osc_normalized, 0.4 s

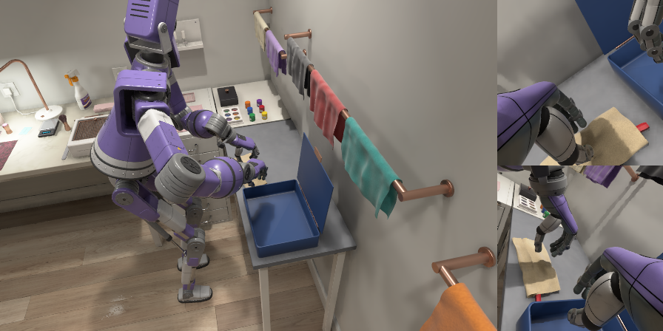R 354 -184 854, 12 19 -97, 56 80 22, 23, tips 15 28 124, 21 65 125, 4 66 125, -13 66 122. L 348 -25 813, 0 0 -100, -100 -5 0, 27, tips 15 -25 124, 21 -67 125, 4 -67 125, -12 -68 122. Base. Camera 232 -1137 1757, 8 75 -65, 99 -16 -6

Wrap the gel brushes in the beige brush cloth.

[-0.039, 0.219, -0.027, -0.102, 0.093, -0.229, 0.53, 0.000, 0.000, 0.000, 0.000, 0.000, 0.000, 0.000, 0.000, 0.000, 0.000, 0.000, 0.000, -0.060, 0.241, -0.032, 0.012, -0.002, -0.069, 0.56, 0.001, -0.021, -0.002, 0.000, 0.014, -0.003, 0.000, 0.000, 0.000, 0.000, 0.000, 0.000, 0.000, 0.000, 0.000]
